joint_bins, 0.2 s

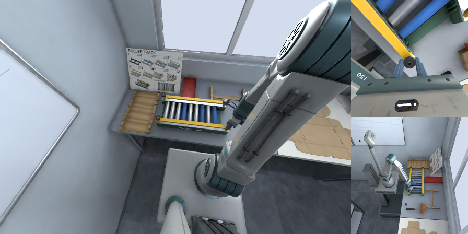R joints 13 16 -9 141 6 24 -84, 354 -114 113, 0 0 -100, 84 -54 0, 31. Torso joints 555. Base. Camera -9 160 732, 52 7 -85, 14 -99 0

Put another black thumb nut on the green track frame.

111 129 110 128 140 129 196 0 128 128 128 128
